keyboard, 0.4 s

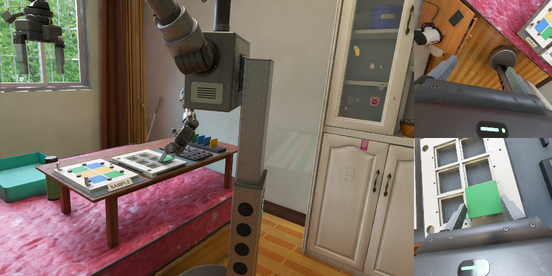R -197 493 1530, -51 76 41, 63 0 78, 77. L -451 26 810, 0 100 0, 29 0 96, 110. Base. Camera 1337, 1 24 97, 100 -5 0

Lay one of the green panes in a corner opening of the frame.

R> d3 f14 s2 q1 x4
